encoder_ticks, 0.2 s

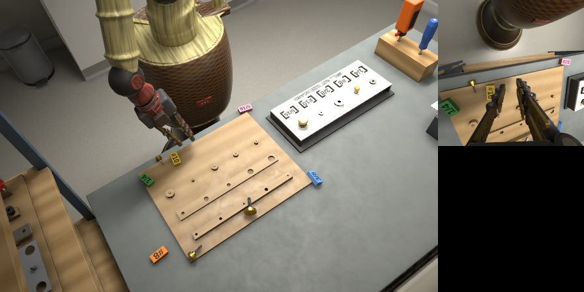R joints 34 3 42 111 30 35 -62, 385 -144 71, 6 30 -95, -3 95 30, 27. Torso joints 260. Base. Camera 1026 -256 891, -55 19 -81, 45 89 -9
2436,2079,2522,3314,2387,2447,1347,27,260,0,0,2048

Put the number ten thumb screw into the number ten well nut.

2499,2041,2564,3312,2405,2370,1204,27,260,0,0,2048
